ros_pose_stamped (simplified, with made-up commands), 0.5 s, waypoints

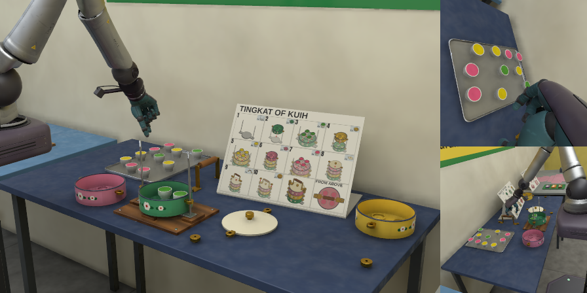R 501 -91 190, 12 -26 -96, 79 61 -7, 31, tips 15 15 124, 15 79 125, 6 43 74, -10 40 66, -22 39 60. Base. Camera -690 -1298 659, 76 58 -30, 61 -80 -1
pose: {position: {x: 0.5008, y: -0.0910, z: 0.1905}, orientation: {x: 0.429, y: 0.891, z: -0.093, w: 0.112}}
gripper: {position: 0.0314}
thumb: {thumb_x: 0.0149, thumb_y: 0.0149, thumb_z: 0.1240}
index: {index_x: 0.0145, index_y: 0.0792, index_z: 0.1249}
middle: {middle_x: 0.0063, middle_y: 0.0435, middle_z: 0.0740}
ring: {ring_x: -0.0099, ring_y: 0.0400, ring_z: 0.0658}
little: {little_x: -0.0216, little_y: 0.0394, little_z: 0.0595}
base: {forward: 0.0000, left: 0.0000, turn_left: 0.000}

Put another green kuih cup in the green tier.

pose: {position: {x: 0.4998, y: -0.0938, z: 0.1908}, orientation: {x: 0.429, y: 0.892, z: -0.091, w: 0.111}}
gripper: {position: 0.0313}
thumb: {thumb_x: 0.0150, thumb_y: 0.0149, thumb_z: 0.1240}
index: {index_x: 0.0146, index_y: 0.0786, index_z: 0.1249}
middle: {middle_x: 0.0063, middle_y: 0.0435, middle_z: 0.0742}
ring: {ring_x: -0.0099, ring_y: 0.0400, ring_z: 0.0660}
little: {little_x: -0.0215, little_y: 0.0387, little_z: 0.0594}
base: {forward: 0.0068, left: 0.0168, turn_left: 0.000}
